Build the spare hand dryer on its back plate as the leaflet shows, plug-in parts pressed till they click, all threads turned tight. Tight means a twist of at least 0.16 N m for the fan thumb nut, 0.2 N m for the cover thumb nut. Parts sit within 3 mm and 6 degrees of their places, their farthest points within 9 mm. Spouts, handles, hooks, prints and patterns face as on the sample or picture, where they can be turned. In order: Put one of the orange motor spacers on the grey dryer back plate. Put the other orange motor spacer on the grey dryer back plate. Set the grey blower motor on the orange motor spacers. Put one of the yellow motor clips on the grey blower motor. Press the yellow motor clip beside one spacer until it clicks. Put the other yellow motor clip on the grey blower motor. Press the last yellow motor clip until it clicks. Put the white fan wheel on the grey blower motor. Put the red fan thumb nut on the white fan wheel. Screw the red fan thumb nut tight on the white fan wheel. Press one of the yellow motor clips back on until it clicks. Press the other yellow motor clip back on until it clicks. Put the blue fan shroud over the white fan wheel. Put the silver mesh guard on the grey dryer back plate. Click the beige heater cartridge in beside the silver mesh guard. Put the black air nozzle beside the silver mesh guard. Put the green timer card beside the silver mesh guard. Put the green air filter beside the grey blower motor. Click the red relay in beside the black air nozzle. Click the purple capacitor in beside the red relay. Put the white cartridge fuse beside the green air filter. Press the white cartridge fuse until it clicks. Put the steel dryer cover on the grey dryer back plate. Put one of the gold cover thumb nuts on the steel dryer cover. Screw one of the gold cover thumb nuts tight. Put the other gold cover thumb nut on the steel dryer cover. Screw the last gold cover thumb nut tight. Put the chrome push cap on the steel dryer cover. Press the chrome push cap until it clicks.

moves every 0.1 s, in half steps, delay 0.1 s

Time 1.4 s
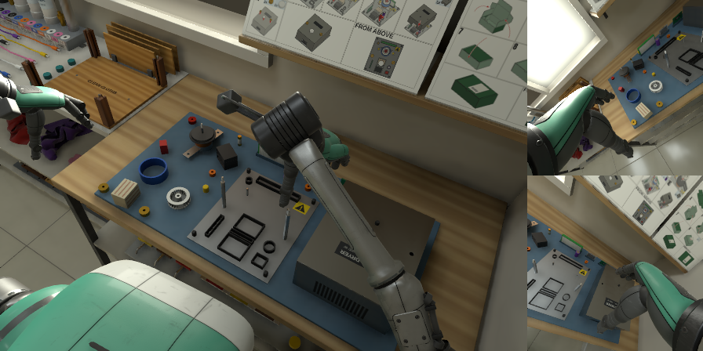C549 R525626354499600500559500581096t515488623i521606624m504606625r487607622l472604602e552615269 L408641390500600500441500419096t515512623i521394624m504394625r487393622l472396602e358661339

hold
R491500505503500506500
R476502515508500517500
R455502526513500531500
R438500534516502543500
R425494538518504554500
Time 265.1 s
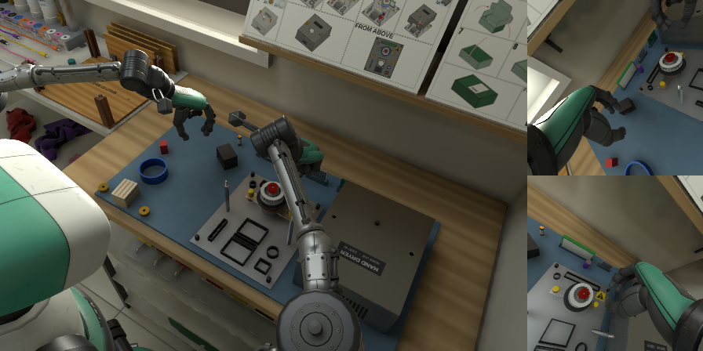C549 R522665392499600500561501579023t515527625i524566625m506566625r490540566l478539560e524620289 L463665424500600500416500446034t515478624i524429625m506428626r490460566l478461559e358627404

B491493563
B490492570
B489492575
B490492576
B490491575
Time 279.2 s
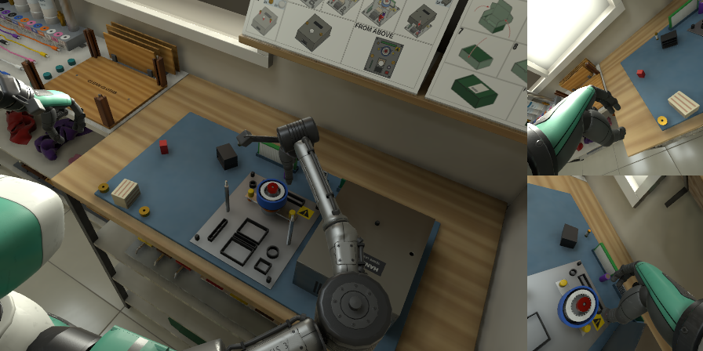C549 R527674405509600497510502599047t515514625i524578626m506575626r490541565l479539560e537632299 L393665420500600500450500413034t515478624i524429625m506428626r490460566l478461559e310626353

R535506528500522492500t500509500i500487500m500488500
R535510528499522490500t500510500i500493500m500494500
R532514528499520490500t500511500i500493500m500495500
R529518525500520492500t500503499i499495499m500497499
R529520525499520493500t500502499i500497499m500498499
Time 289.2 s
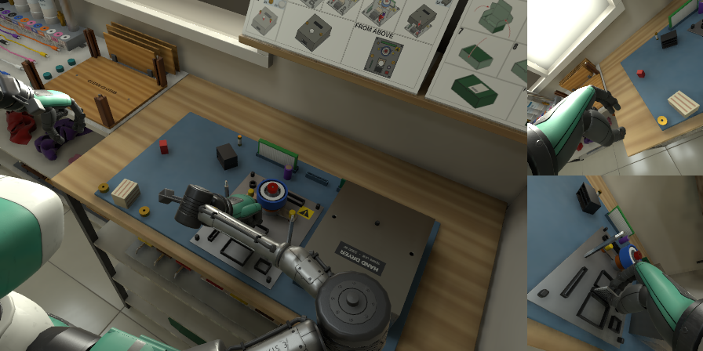C549 R500692370524596488551498586002t515537624i524554626m506554626r490542556l478542551e537631297 L393665420500600500450500413034t515478624i524429625m506428626r490460566l478461559e310626353

Rt500497500i500503500m500503500
Ri500503500m500503500
Rt500499500i500503500m500503500r500498503l500499501
Rm500503500r500498506l501498505
Rr500499505l500498504
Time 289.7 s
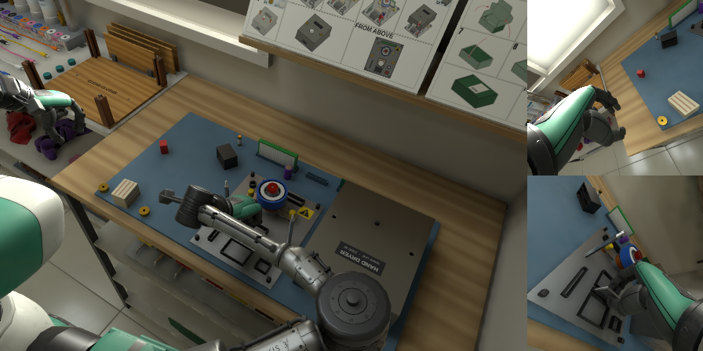C549 R500692370523596488551498586009t515534624i524559625m506558626r490541557l478541551e537631297 L393665420500600500450500413034t515478624i524429625m506428626r490460566l478461559e310626353

Ri500501500r500500503l501498506
Rr500500502
Rr500500502l501499504
Rr500500502
Rr500500502
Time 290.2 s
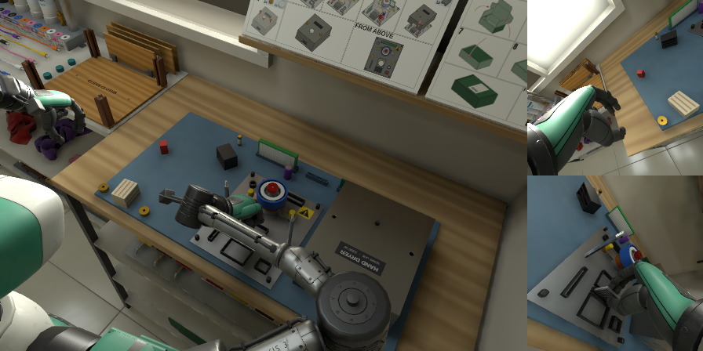C549 R500692370523596488551498586010t515534624i524560625m506560626r490541563l479539559e537631297 L393665420500600500450500413034t515478624i524429625m506428626r490460566l478461559e310626353

Rr500500502
R500494500r500500502 L503502497t500506500i500493500m500494499
R500484500 L510508493501498501500t500511500i500488500m500489499
R503462500e500480492 L526520487503498506500t500516500i500484500m500484500
R506438500 L543532476504496510500
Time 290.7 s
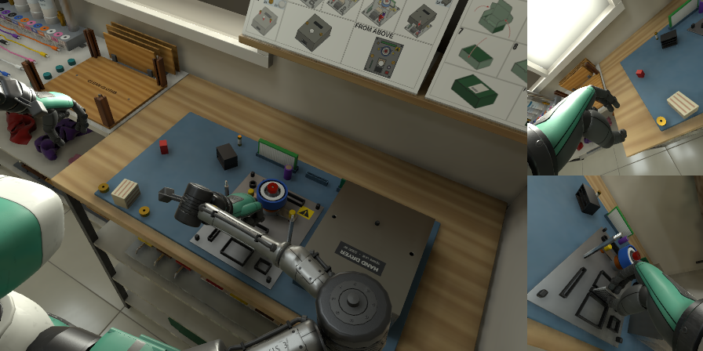C549 R500689370524596488551498586010t515534624i524560625m506560626r490541566l479539559e537630296 L396667418498600501451500413054t515488624i524418625m506418625r490460566l478461559e311626354

R525426503500496503500 L559542469507494513500
R554428507501488507500 L569550462508494514500
R579436511504484510500 L575554460508494517500
R590444511505484511500 L576556458508492517500e588460552
R594452512504482513500 L573552461508492514500e595462548
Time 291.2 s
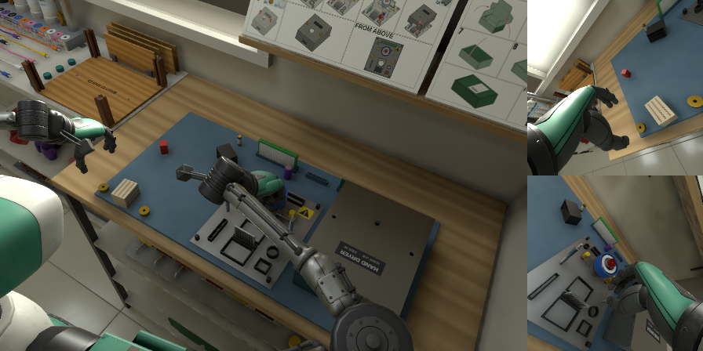C549 R514672373518598492542499591010t515534624i524560625m506560626r490541566l479539559e541629282 L413679409485599507456499410068t515495624i524412625m506412625r490460566l478461559e327617366

R599458514505480514500 L563548465507494513500
R601468514505480514500 L549536473507496510500
R603480515502480514500 L532526481504496507500
R599490514502480514500 L519512491
R592496512504482513500 L507504496
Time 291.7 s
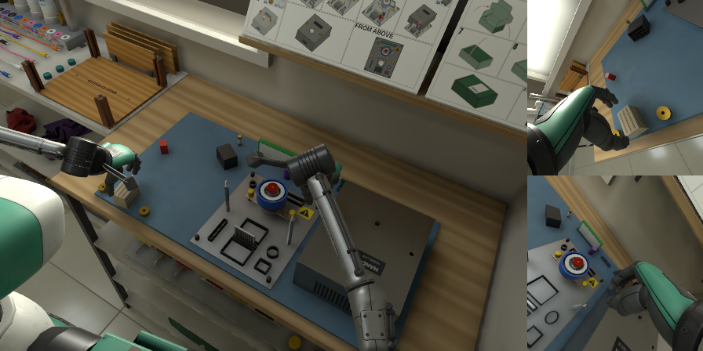C549 R540665377505600498525501597010t515534624i524560625m506560626r490541566l479539559e542633272 L424688403476597510460500408068t515495624i524412625m506412625r490460566l478461559e344614373

R573498510504486510500 L500500500500500500500
R549498508503490506500e501496504
R525498503501494501500
hold
R500502500
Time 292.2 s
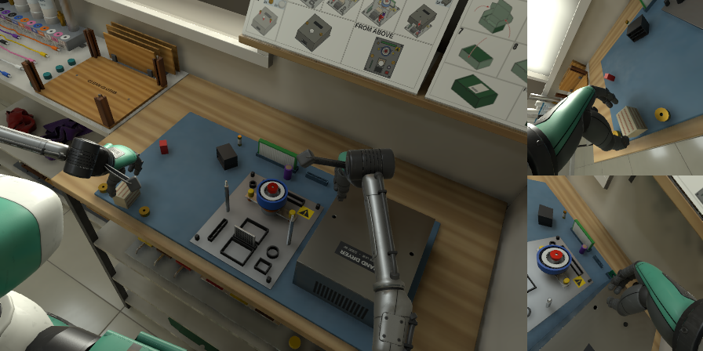C549 R551664378500600500518500598010t515534624i524560625m506560626r490541566l479539559e543633272 L424688403476597510460500408068t515495624i524412625m506412625r490460566l478461559e344613373

hold
R500500500
hold
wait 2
L500508497
L500516494
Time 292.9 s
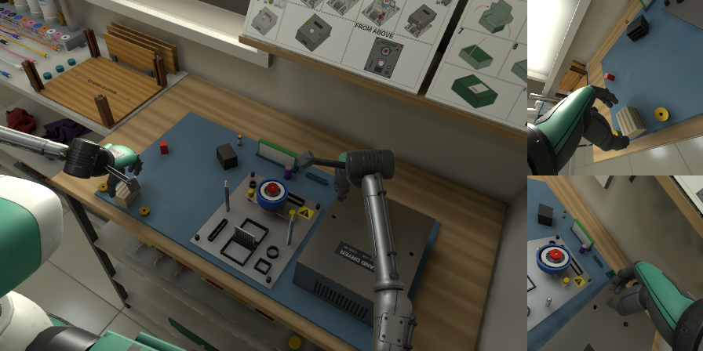C549 R551664378501600500518500598010t515534624i524560625m506560626r490541566l479539559e543633272 L424688403476597510460500408068t515495624i524412625m506412625r490460566l478461559e344614373

L500524494
L500524497
L500524497
L500520500
L500512500
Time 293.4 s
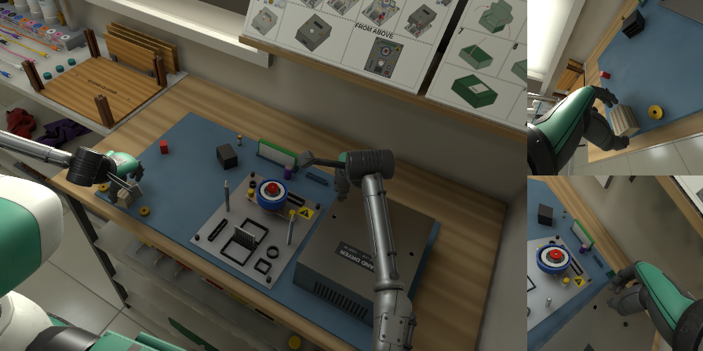C549 R551665378501600500518500598010t515534624i524560625m506560626r490541566l479539559e543633272 L424694402476597510460500408068t515495624i524412625m506412625r490460566l478461559e346616375

L500504500
hold
Lt500495500i500503500m500503500
Lt500493500i500506500m500505500
Lm500505500
Lt500494500i500505500m500505500
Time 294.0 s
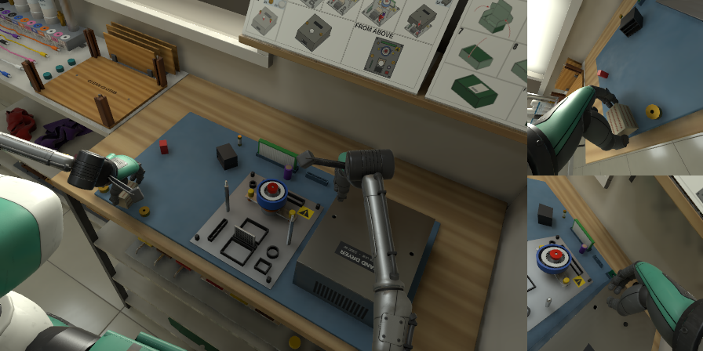C549 R551665378501600500518500598010t515534624i524560625m506560626r490541566l479539559e543633272 L424695402476597510460500408059t515490624i524416625m506415625r490460566l478461559e346616375

Lt500495500i500505500m500505500
Li500505500m500505500
Lt500501500i499500500m500502500
Lt500495500i499502500m500502499
Lt501488499i499504500m500504499r500500497l501499498
Lt501483498i500507499m500506498
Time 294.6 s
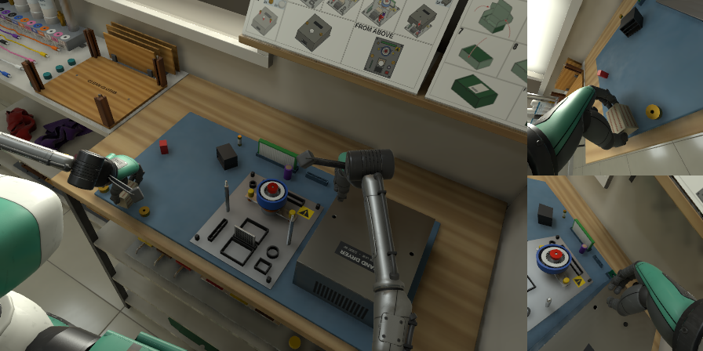C549 R551665378501600500518500598010t515534624i524560625m506560626r490541566l479539559e543633272 L424695402476597510460500408052t515487624i523420625m506420625r490460565l478461559e346616375

Lt501485499r500500497l501499497
Lt501485498i500509499m500508498r500500497
Lm499508499r500500497l500500498
Lr500500497l500500498
Lr500500497l500500498
L499498499
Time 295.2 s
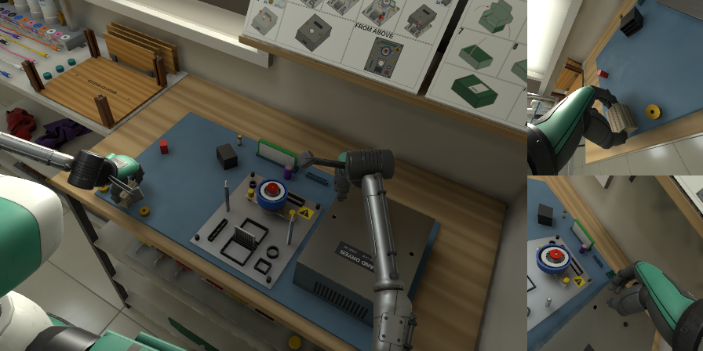C549 R551665378501600500518500598010t515534624i524560625m506560626r490541566l479539559e543633272 L424695402476597510460500408051t515486624i524420625m506420625r490460560l479460555e346616375

L499488499i499508499r500499497l500499498
L501472499500502500500e495484491
L511450497500508500500e496476487
Re500496500 L524436491500514500500r499499499l500499498e496474487
L541438486500524500500e505474490
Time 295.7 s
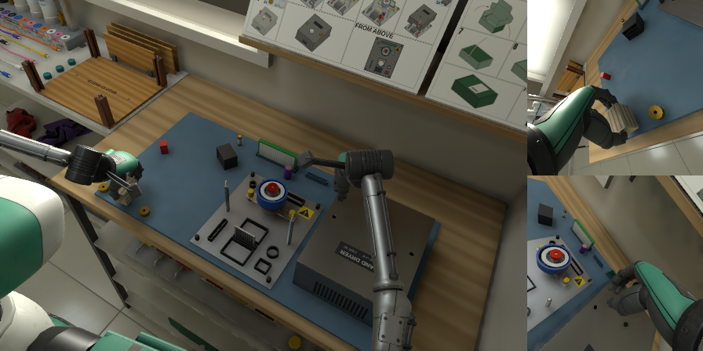C549 R551665378501600500518500598010t515534624i524560625m506560626r490541566l479539559e543633272 L426688402477597511457500410051t515486624i524420625m506420625r490459557l478459552e345613373

L553452480500534500500
L560464479500540500500r500499499
L563468479500540500500
L561468480500538500500
L560468479499538499500e523490501
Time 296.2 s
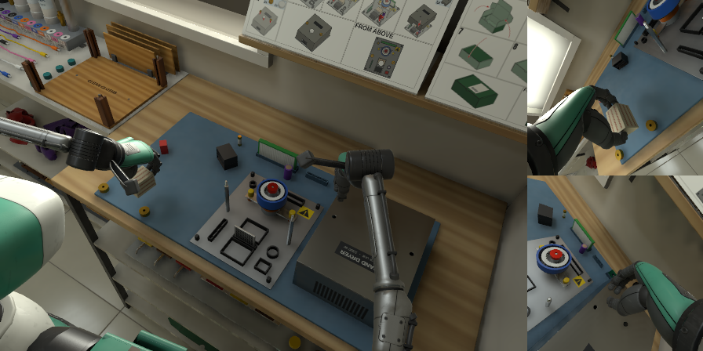C549 R551665378501600500518500598010t515534624i524560625m506560626r490541566l479539559e542633272 L439678398480596517434500425051t515486624i524420625m506420625r490458556l478458551e349610372

L559468477499538499500
L560470479500540500500
L560476479500540500500
L560480479500538497500
L560484479500538497500e530502505
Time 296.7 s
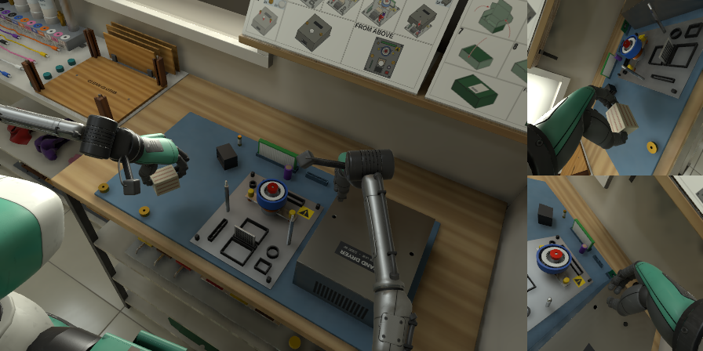C549 R551665378501600500518500598010t515534624i524560625m506560626r490541566l479539559e542633272 L456670392488596523410499456051t515486624i524420625m506420625r490458556l478458551e357609374

L560488479499538499500
L560490479499538499500
L559496480500540500500t500485498m500507499r500499500
L560500482501540499500
L561504480500538497500
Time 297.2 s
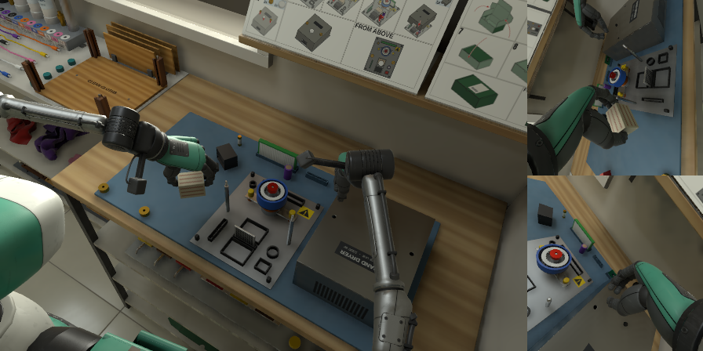C549 R551665378501600500518500598010t515534624i524560625m506560626r490541566l479539559e542633272 L473668387496597526401499490051t515486624i524420625m506420625r490457556l478458551e367613376

L560506479499538499500e548524507
L560510479500540500500
L560512479501540499500
L559512480500538497500
L559512480499538499500
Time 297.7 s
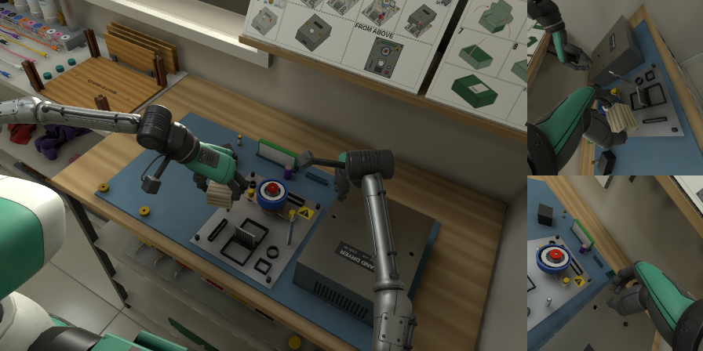C549 R551665378501600500518500598010t515534624i524560625m506560626r490541566l479539559e543633272 L489670381506597525403500524051t514486624i524420625m506420625r490457556l478458551e381622378

L559516480499538499500
L554532482500536500500
L544548486501530499500e551542490
L527562491501518499500e530538494
L511566497501508499500e513534499
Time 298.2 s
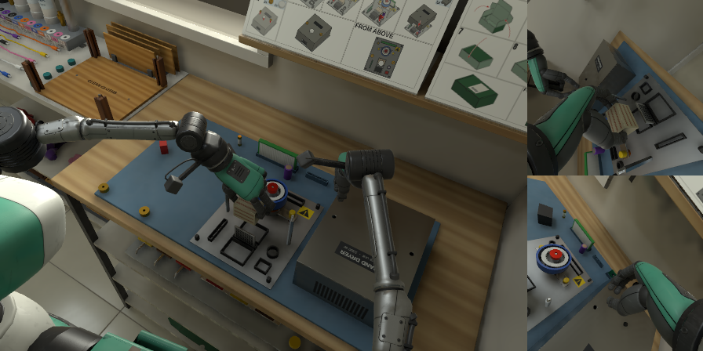C549 R551665378501600500518500598010t515534624i524560625m506560626r490541566l479539559e542633272 L503679377513597522415500552051t514486624i524420625m506420625r490457556l478458551e395633376

L500556500e503528503
L499536501e497518503
L500516500e499508501
L499504499e500502500
L499498499e500498500
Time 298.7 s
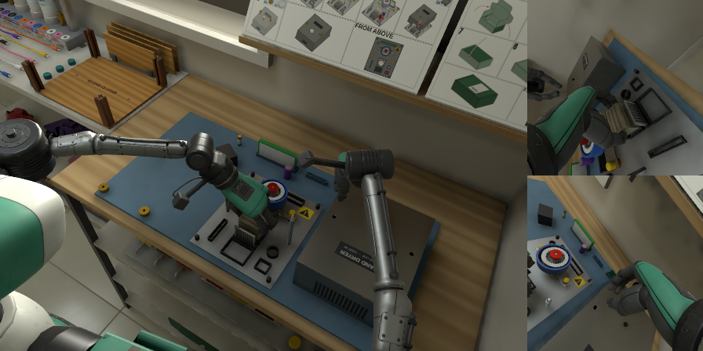C549 R551665378501600500518500598010t515534624i524560625m506560626r490541566l479539559e542633272 L504690377514597522416500554051t514486624i524420625m506420625r490457556l478458551e395638376

hold
L500500500
hold
hold
hold
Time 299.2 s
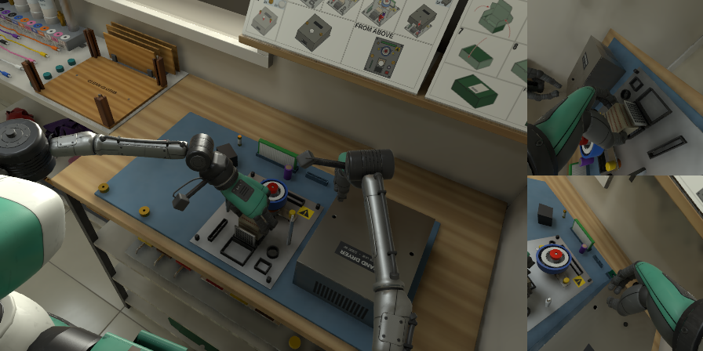C549 R551665378501600500518500598010t515534624i524560625m506560626r490541566l479539559e542633272 L504690377514597522416500554051t514486624i524420625m506420625r490457556l478458551e395637376

L500502503
L501506504500498500500
L500506503
L500504500
L500504500
L500504500
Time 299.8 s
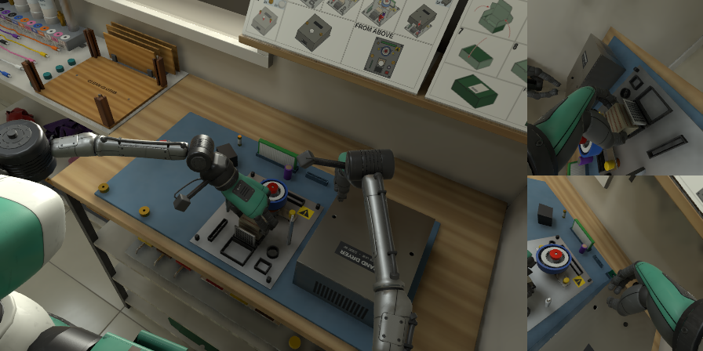C549 R551665378501600500518500598010t515534624i524560625m506560626r490541566l479539559e542633272 L504691378514597522415500553051t514486624i524420625m506420625r490457556l478458551e395638376

L499504499
L499504499
hold
hold
hold
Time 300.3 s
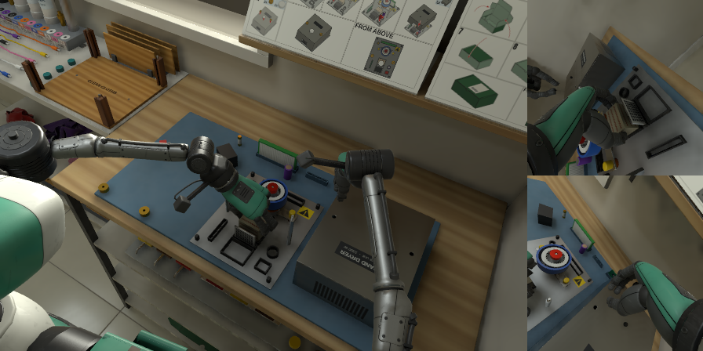C549 R551665378501600500518500598010t515534624i524560625m506560626r490541566l479539559e542633272 L504692378514597522415500553051t514487624i524420625m506420625r490457556l478458551e395639376

L500504500t502474495i499512499m500512497l500500501
L500508500t503462489i499519497m500518495r500500501
L500512500t504460488i498520496m499519494
L500514500t504459487i498521496m499520494r500500499l501500500
L500516500
L501516501
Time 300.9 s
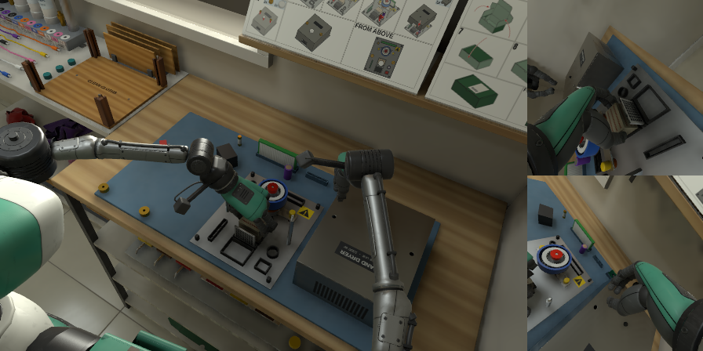C549 R551664378501600500518500598010t515534624i524560625m506560626r490541566l479539559e542633272 L504693378514597522415500553049t514485624i523421625m506421625r490457556l478458551e395640376

hold
hold
hold
L500516500
L500518500
L501520501
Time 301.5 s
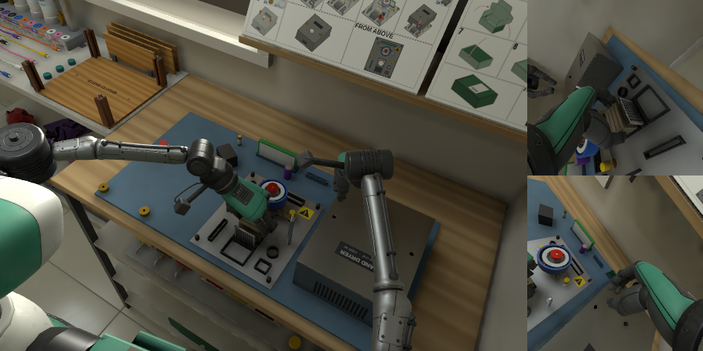C549 R551664378501600500518500598010t515534624i524560625m506560626r490541566l479539559e542633272 L504694378514596522415500553049t513485624i523421625m506421625r490457556l478458551e395640376

L501522501
L501522501
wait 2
L501524501
L501526501
L501530501
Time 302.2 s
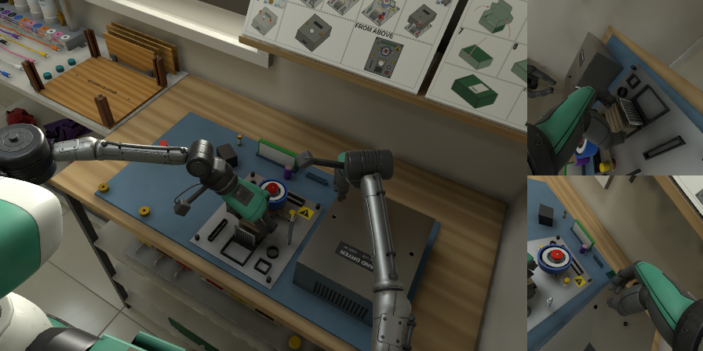C549 R551664378501600500518500598010t515534624i524560625m506560626r490541566l479539559e542633272 L504694378514596522415500553049t513486624i523421625m506421625r490457556l478458551e395640376

L501524504
hold
hold
hold
L500516503t505464491i499518497m500517496
L501508501t504468493i499516498m500515497
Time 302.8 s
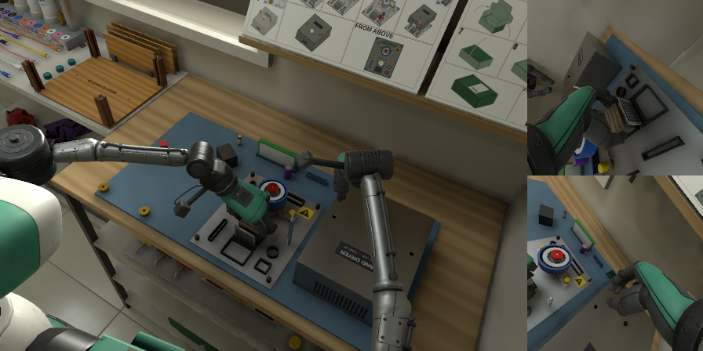C549 R551664378501600500518500598010t515534624i524560625m506560626r490541566l479539559e542633272 L504695377514596523415500553049t513486624i523421625m506421625r490457556l478458551e395641376

L501500501t504472494i499514498m500514497
L500494500t503473495i499513498m500512497
L500492500t502475496i499512499
Lt502476496m499511497
Lt502477496i499511498
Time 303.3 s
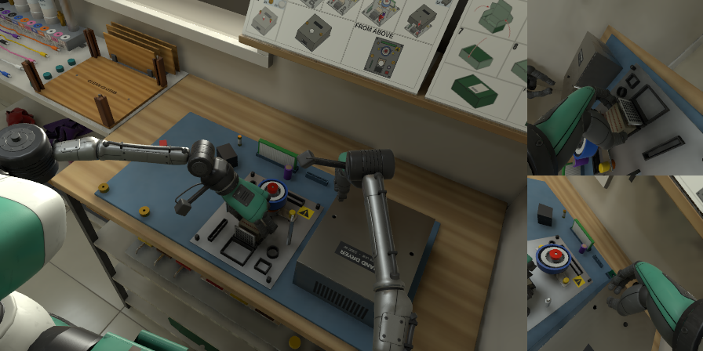C549 R551664378501600500518500598010t515534624i524560625m506560626r490541566l479539559e543633272 L504694378513597522415500553050t514487624i524421626m507421625r490457556l478458551e395640376

Lt501477496i499511498m499510498
Lt501483498i499508499m500508499
Lt500494500i500503500m500503500
Lt500501500i500499500m500499500
L499496499i500499500
Lt500501499i500498500m500498499
Lt500502499i500498500m500498499
Lt500506500i500495500m500495500r500501501l500501501
